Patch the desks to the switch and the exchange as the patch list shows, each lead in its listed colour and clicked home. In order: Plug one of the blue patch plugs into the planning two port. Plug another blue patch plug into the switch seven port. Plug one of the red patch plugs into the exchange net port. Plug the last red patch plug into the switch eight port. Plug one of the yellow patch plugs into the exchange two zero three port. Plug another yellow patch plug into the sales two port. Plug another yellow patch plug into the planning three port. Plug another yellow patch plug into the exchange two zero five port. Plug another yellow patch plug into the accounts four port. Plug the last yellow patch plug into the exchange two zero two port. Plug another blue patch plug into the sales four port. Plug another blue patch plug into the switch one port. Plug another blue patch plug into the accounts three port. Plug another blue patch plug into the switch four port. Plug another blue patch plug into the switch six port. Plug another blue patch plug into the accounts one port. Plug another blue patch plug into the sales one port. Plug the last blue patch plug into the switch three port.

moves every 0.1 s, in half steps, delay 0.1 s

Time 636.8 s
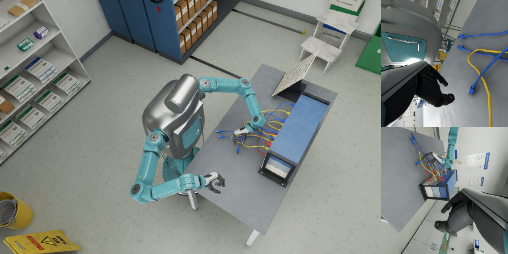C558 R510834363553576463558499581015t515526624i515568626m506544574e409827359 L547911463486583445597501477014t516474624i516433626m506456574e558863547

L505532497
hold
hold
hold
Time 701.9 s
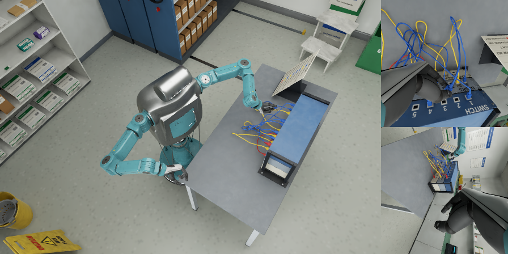C558 R461834374540576449579499561015t515526624i515568626m506544574e364827399 L611873508598513512512401508000t514463624i516442626m506455563e562841569

L544524468
L534518471
L527514475
L515508487t503475489i505525488
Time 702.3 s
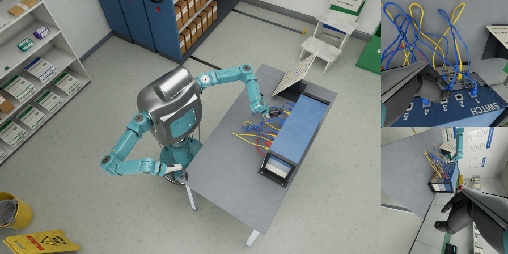C558 R461834374540576449579499561015t515526624i515568626m506544574e364827399 L620877502598513512512401508000t516463624i516442626m506455563e564845563

Lt502483494i503518493m500500499
Lt501487496i503515495
hold
hold
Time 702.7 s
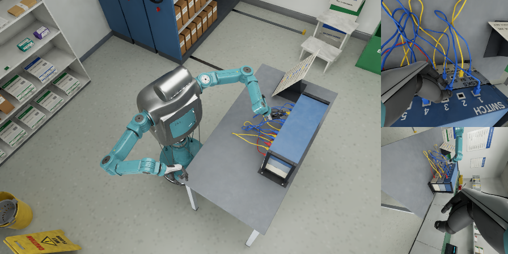C558 R461834374540576449579499561015t515526624i515568626m506544574e364827399 L621878501598513512512401508001t516464624i516441626m506455562e564846562

Lm500500501
hold
hold
hold
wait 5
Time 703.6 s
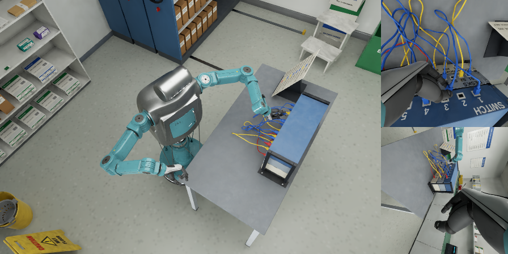C558 R461834374540576449579499561015t515526624i515568626m506544574e364827399 L621878501598513512512401508001t516464625i517441626m506455563e564846562

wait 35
L504502500498500497500
L508504498493498492500
L509504495492498493500
L508500493
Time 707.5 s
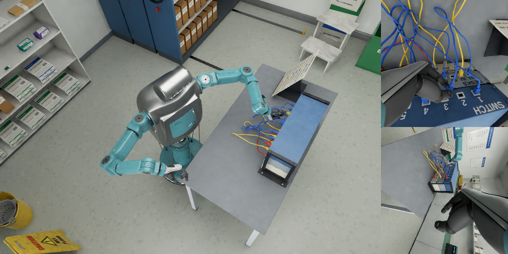C558 R461834374540576449579499561015t515526624i515568626m506544574e364827399 L623878501599510513508401511001t515464625i517441626m506455563e564846562

L508498493
L508500491
L506500490
L504500491t501485495
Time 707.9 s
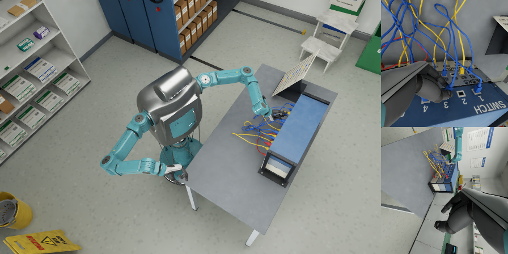C558 R461834374540576449579499561015t515526624i515568626m506544574e364827399 L624878499599509513508401513001t516464625i517441626m506455563e564847561

L506498490t500482494i502519493
L503498489t501479492i503522491
L502502499500500500500t501476490i503525489
Lt501475489i505526488
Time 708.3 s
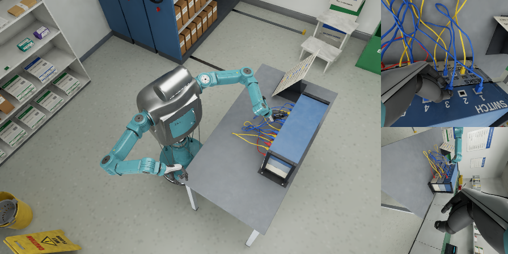C558 R461834374540576449579499561015t515526624i515568626m506544574e364827399 L623878498599509513508401512000t517463625i515441626m506455563e564847560

Li505526488
hold
hold
hold
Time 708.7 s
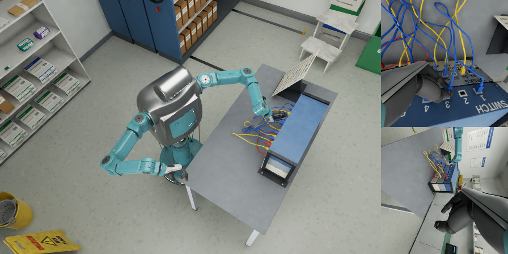C558 R461834374540576449579499561015t515526624i515568626m506544574e364827399 L624879498599509512508401512000t517463624i516441626m506455563e564847560

Lt501479491i504523490
Lt500486495i503516494m500500499
Lt500487495
hold
